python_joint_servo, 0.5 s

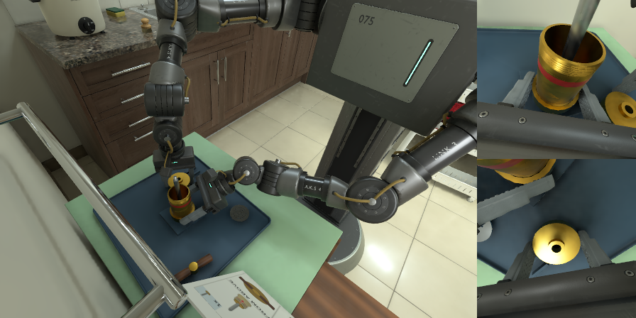R joints 92 29 -125 84 -56 5 -93, 562 -284 19, 0 0 -100, 87 -50 0, 68. L joints 41 -11 -81 64 27 -48 -137, 616 -182 31, 83 -33 -45, -37 -93 0, 67. Torso joints 670. Base. Camera 767 173 590, -51 -50 -70, -73 68 4
right.servo_j([1.605, 0.500, -2.177, 1.474, -0.985, 0.080, -1.629])
right.gripper.move(0.068)
left.servo_j([0.716, -0.185, -1.419, 1.111, 0.465, -0.832, -2.386])
left.gripper.move(0.067)
torso.move(0.670)
base.move(0.000, 0.000, 0.000)

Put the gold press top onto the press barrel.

right.servo_j([1.666, 0.513, -2.180, 1.523, -1.012, 0.104, -1.699])
right.gripper.move(0.056)
left.servo_j([0.715, -0.185, -1.417, 1.111, 0.463, -0.831, -2.385])
left.gripper.move(0.055)
